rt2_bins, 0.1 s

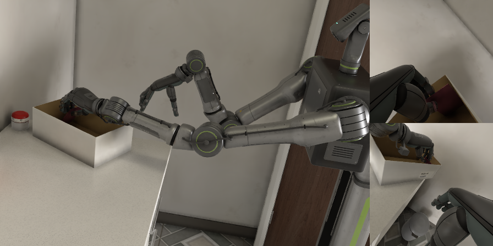R 703 -90 92, 0 0 -100, 100 0 0, 114, tips 18 -13 147, 25 124 148, 5 125 149, -15 125 145, -33 123 122. L 1009 54 94, 58 -33 -75, -64 39 -66, 2, tips 17 -47 146, 25 -67 148, 5 -66 149, -15 -63 145, -33 -67 130. Camera 545 1534 783, 3 -91 -41, -99 -9 14

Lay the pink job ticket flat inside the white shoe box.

0 128 128 128 128 128 128 0 128 128 128 128 128 128 128 128 128 128 128 128 128 128 128 128 128 128 128 128 128 242 128 128 128 128 128 128 128 127 128 128 127 128 128 127 128
